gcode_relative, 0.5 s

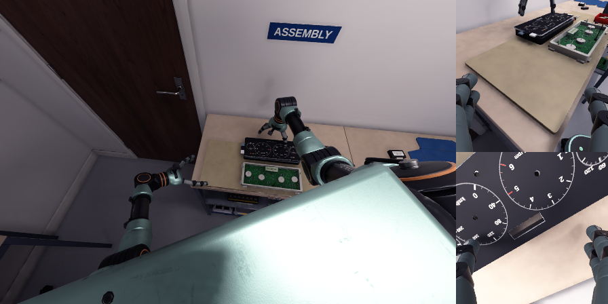R 531 -429 69, 2 -1 -100, 83 56 1, 126, tips 0 -75 145, 12 74 147, -12 74 146. L 478 -5 78, 15 -89 -42, -99 -16 0, 126, tips 0 75 145, 12 -74 147, -12 -74 147. Base. Head -20 60. Camera 117 -24 828, 47 -17 -87, -34 -94 0

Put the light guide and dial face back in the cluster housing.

T1 G91 G1 X-31.2 Y15.1 Z0.2 A0.3 B2.5 C-39.1 S126.1
